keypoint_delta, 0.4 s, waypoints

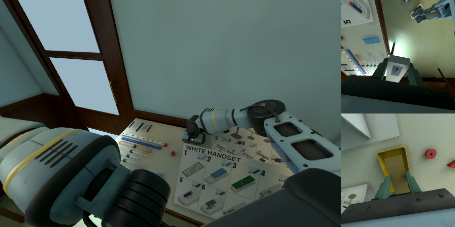R 130 596 478, 1 100 0, -95 1 30, 41. L -94 393 91, -25 96 15, -56 -1 -83, 51. Base. Camera 667, 0 56 83, 100 0 0

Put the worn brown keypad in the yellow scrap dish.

R507526502496500501505500499 L500500500506500508495500491 B500500500
